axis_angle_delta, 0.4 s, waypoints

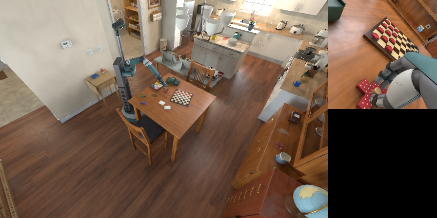R 697 -269 38, 0 0 -100, 91 -41 0, 21, tips 15 29 124, 24 65 125, 7 65 125. Base. Camera 742 -1996 1535, -3 65 -76, 100 5 1

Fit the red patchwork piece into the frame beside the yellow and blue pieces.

position: 0.0 0.0 -0.7; rotation: -0.03 -0.95 0.30 0.1; gripper: 1.0; thumb: 0.0 0.5 0.0; index: 0.0 -0.6 0.0; middle: 0.0 -0.7 0.0
base: 0.0 0.0 0.0
